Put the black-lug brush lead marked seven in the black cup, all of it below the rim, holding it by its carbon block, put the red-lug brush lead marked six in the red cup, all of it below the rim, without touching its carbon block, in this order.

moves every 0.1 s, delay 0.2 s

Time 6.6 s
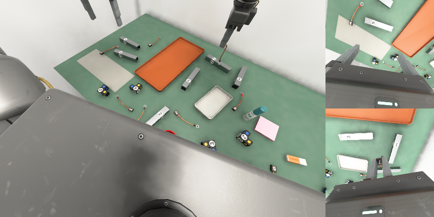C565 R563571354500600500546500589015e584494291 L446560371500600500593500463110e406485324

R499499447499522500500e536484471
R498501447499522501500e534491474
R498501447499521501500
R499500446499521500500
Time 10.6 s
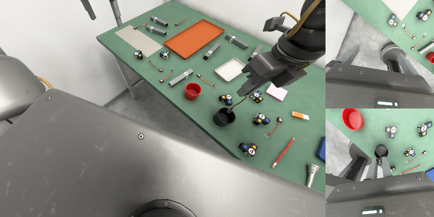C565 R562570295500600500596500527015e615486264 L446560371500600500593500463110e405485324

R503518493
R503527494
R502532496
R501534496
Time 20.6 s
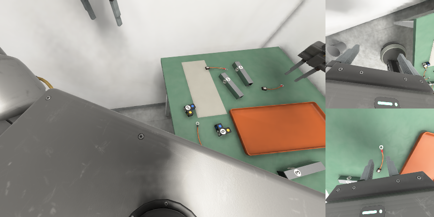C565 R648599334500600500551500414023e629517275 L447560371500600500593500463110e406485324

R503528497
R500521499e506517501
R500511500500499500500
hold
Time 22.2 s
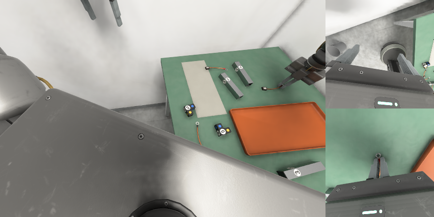C565 R649612333500600500552500414005e632526276 L446560371500600500593500463110e405485324

R494465497
R493457497
R492452497
R491451497
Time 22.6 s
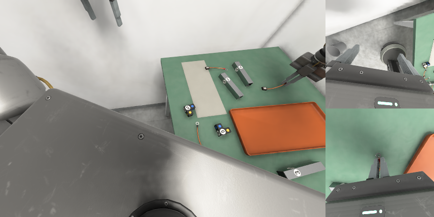C565 R647602332500600500552500414005e632518273 L446560371500600500593500463110e405485324

R490452496e486468496
R488453495e484465494
R478460491e487465487
R467468486e493469480
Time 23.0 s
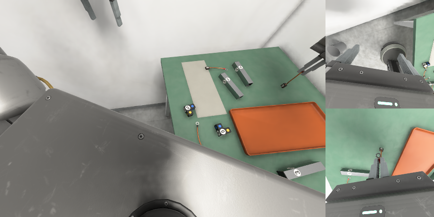C565 R643581331500600500552500414005e626504270 L446560371500600500593500463110e405485324

R458481481e500477477
R453492479e502481476
R451499478e503486480
R449500478e503491485
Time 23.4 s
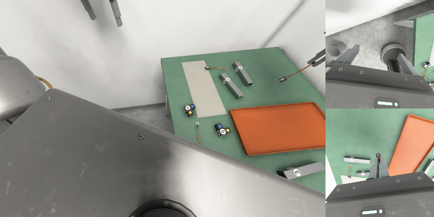C565 R629570325501600500552500414005e625493261 L446560371500600500593500463110e406485324

R450500479e502494489
R449500479e500495493
R449500479e497495497
R450500479500501501500e495495500
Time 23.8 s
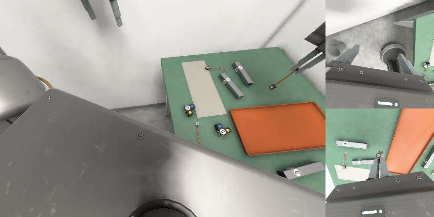C565 R608570316501600500552500414005e626490256 L446560371500600500593500463110e405485324

R449500478e492494502
R449500479e490493505
R452500480e487493508
R456501481e486493509
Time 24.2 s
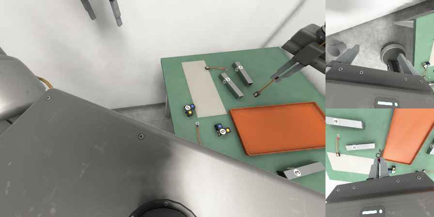C565 R587570306501600500551500414005e622486257 L446560371500600500593500463110e405485324

R464501485
R473500489
R486500495
hold
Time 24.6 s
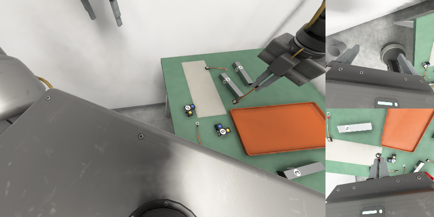C565 R570570299501600500551500414005e617484260 L447560371500600500593500463110e406485324

R499500500
hold
hold
hold
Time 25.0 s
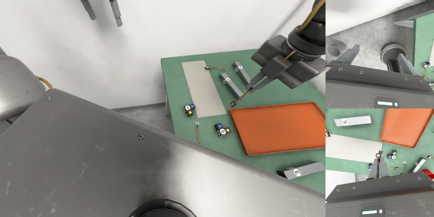C565 R568570298500600500551500414005e616484260 L446560371500600500593500463110e405485324

B497500498
B489500493
B478500487
B467501481
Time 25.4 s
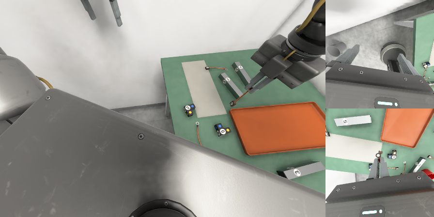C565 R568570298500600500551500414005e616484258 L446560371500600500593500463110e405485323

B456501474
R500499497 B447501470
L500499499 B441502466
L500499499 B438502463
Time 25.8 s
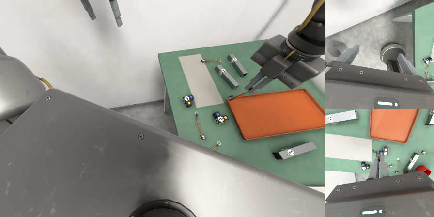C565 R568570298500600500551500414005e615484256 L446560371500600500593500463110e405485322

B434502462
B434502463
B437502463
R500500500 B442502466
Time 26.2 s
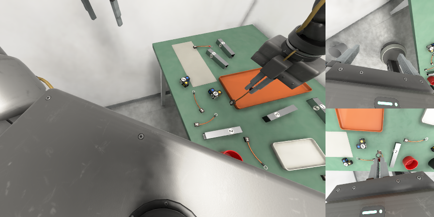C565 R568570298500600500551500414005e615484255 L447560372500600500593500463110e406485322

L500501501 B449502470
B457501476
B468501483
R499500502 L498501501 B479500488
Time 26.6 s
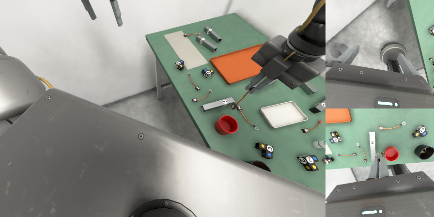C565 R568570298500600500551500414005e616484258 L447560372500600500593500463110e406485323

B490500495
hold
hold
hold
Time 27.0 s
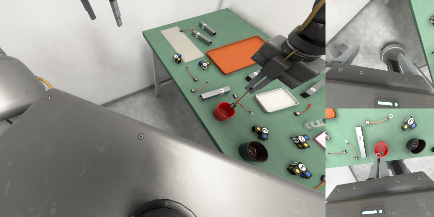C565 R568570298500600500551500414005e617484261 L446560371500600500593500463110e405485325

hold
hold
R500500500
hold
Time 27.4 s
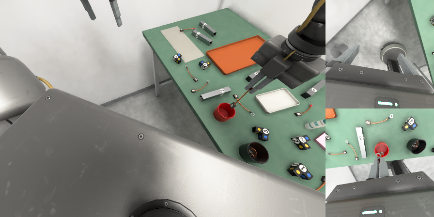C565 R568570298500600500551500414005e616484261 L446560371500600500593500463110e405485324

hold
hold
hold
hold
